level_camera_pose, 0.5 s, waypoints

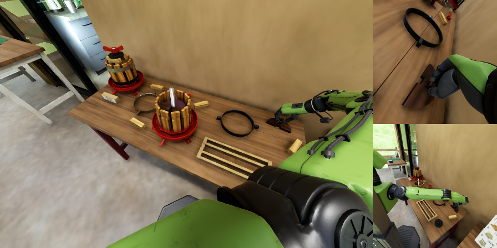R 537 545 442, 16 98 10, -84 9 53, 12, tips 15 32 125, 24 60 125, 6 58 125, -10 40 60. Base. Head -23 53. Camera 579, 0 80 61, 100 0 0
R634636361516598510416509553012t500500500i500500500m500500500r500500500 B500500500 E500500

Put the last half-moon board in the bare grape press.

R634630361517598510416509553000t501513496i499495498m500494497r500501497
